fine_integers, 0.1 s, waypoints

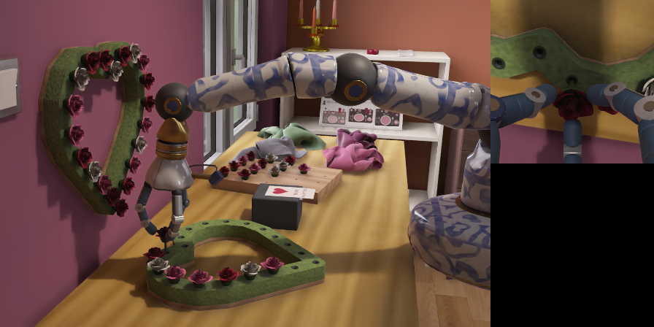R 698 205 88, 9 2 -100, 30 95 4, 32, tips 0 -24 146, 20 12 146, -20 12 146. Base. Camera 305 1253 529, 21 -94 -27, -97 -22 1
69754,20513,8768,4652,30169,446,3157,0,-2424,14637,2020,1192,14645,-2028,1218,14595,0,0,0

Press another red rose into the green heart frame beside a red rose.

69769,20517,7493,4671,30134,514,1717,0,-2117,14538,1590,968,14512,-1615,938,14467,47,25,6
